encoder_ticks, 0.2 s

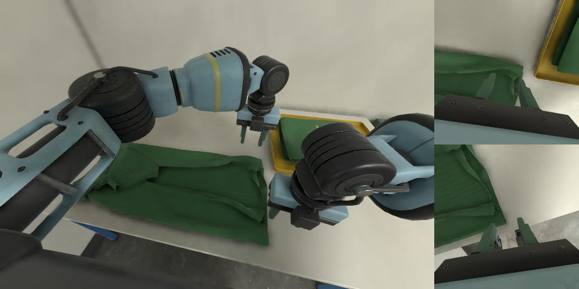R joints 118 37 -81 134 -86 97 -73, 345 -124 106, -1 -1 -100, -16 -99 1, 46. L joints 128 -2 -94 60 98 -90 58, 571 -49 122, 0 0 -100, -8 -100 0, 47. Torso joints 355. Base. Head 9 46. Camera 212 12 457, 69 11 -72, 15 -99 0
3391,2468,1124,3577,1069,3153,1217,46,3503,2023,980,2736,3166,1024,2705,47,355,0,0,2048,2147,2568

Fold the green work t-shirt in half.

3370,2436,1104,3577,1035,3145,1196,46,3481,1981,972,2695,3148,1041,2729,47,355,0,0,2048,2147,2568
